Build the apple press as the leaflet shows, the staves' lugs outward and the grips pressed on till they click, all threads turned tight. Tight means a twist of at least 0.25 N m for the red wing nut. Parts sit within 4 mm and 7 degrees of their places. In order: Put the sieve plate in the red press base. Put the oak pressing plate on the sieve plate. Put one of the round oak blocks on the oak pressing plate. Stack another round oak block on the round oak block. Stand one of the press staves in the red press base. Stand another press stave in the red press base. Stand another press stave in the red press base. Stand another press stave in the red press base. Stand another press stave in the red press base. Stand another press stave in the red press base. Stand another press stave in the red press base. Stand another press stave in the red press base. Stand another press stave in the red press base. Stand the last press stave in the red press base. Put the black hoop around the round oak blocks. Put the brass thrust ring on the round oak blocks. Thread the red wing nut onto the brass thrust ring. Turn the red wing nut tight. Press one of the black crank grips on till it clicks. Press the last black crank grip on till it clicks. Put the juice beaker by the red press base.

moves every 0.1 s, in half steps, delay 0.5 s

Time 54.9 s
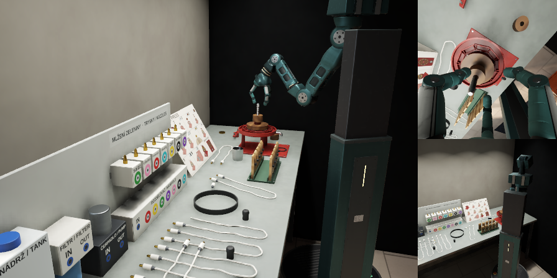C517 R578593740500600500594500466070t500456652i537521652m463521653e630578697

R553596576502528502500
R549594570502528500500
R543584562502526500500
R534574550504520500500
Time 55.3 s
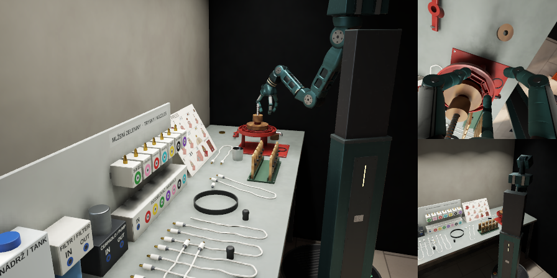C517 R590612757501600499585499447070t500456652i537522652m463521653e638580698

R519552529504512500500
R506530510
R500516500
R498510498
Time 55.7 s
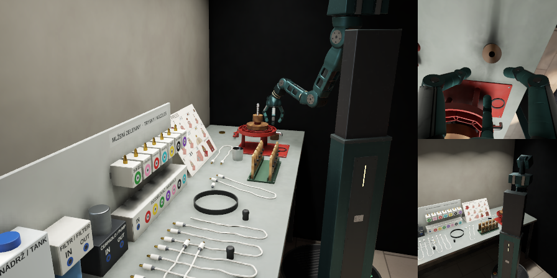C517 R600631772500600499572499431070t500456652i537522652m463521653e641579702

R498504500
hold
hold
hold
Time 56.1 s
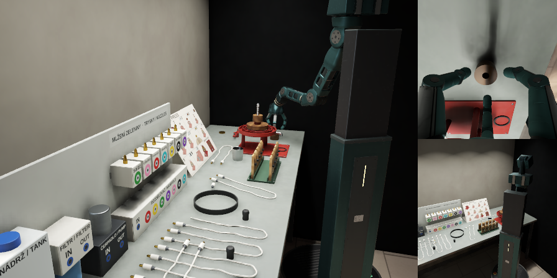C517 R604641777500600500567500426070t500456652i537522652m463521653e641579703

R496518498
R492534496498500502500
R494536496
R498526500
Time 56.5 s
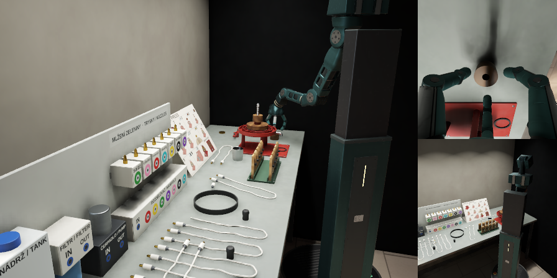C517 R604642777500600500567500426070t500456652i537522652m463521653e641579703

R500520500
R500514500t500502500i498499500m503498500
R500510500m503498499
R500506500t500507499i491495498m510494498
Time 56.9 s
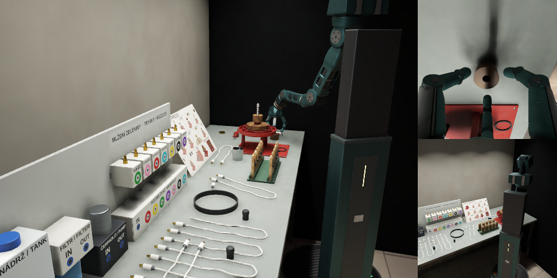C517 R603646777500600499567500426070t500456652i537522652m463521653e641578704

Rt500503500i498499500m501499500
Rt500506499i493496499m507496499
Rt500499501i502501501m497502501
R500500500
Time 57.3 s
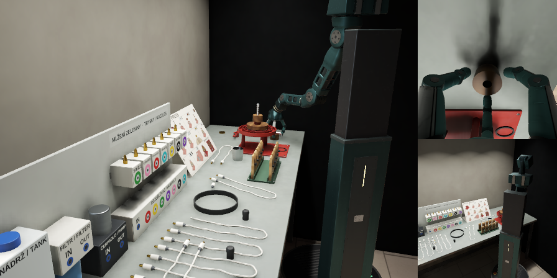C517 R603650777499600499567500426068t500457652i537521652m464521653e640578705

hold
Rt500505500i496498500m504498500
Ri496498500m504498500
Ri496498500m504498500
Rt500505500i496498500m504498500
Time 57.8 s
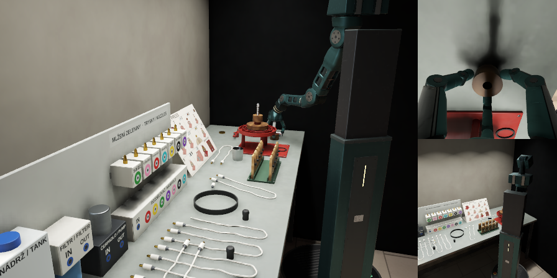C517 R603651777499600499567500426059t500461652i532519652m468518652e640578705

Rt500503499i497498499m503498499
Rt500509497i489494496m511494496
Rt500515494i481489492m519489492
Rt500517494i479488491m521488491
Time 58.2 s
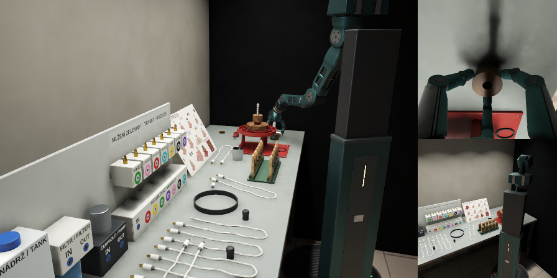C517 R603651777499600499567500426054t500465653i530518652m470517652e640578705

hold
hold
R500492500
R500486500i480489492
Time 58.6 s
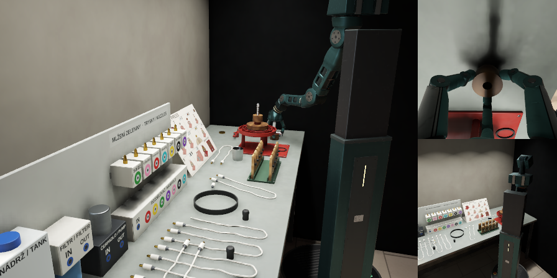C517 R603651777499600499567500426050t500467652i529517652m472516652e640578705

R500476500
R498468498
R489450488500498500500
R481432475500492500500
R470414463500488500500
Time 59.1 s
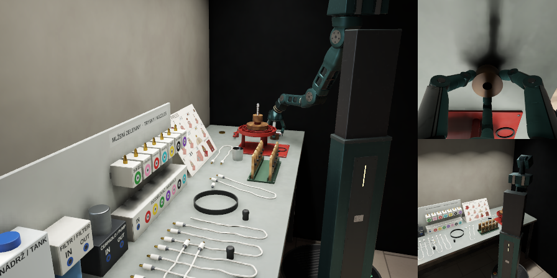C517 R603650777499600500567500426049t500467652i529517652m472516652e641578704

R464402456500488500500
R460394448500488500500
R456390446500486500500
R453388442498486500500
